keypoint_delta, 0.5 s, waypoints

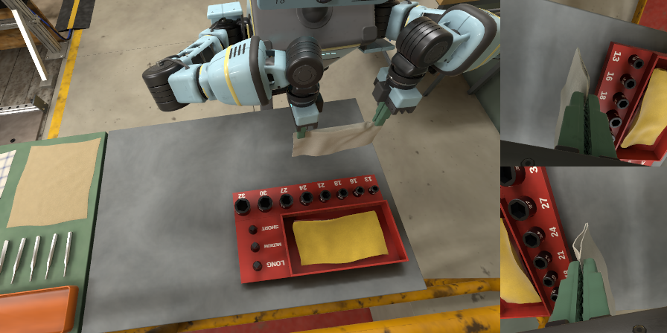R 100 565 351, 8 99 -13, -13 14 98, 3. L 306 564 382, -3 99 -16, 13 -16 -98, 3. Base. Camera 775, -5 91 41, 100 6 0

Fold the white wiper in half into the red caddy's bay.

R500500500499501504500500495 L499500500502499495501501504 B500504500
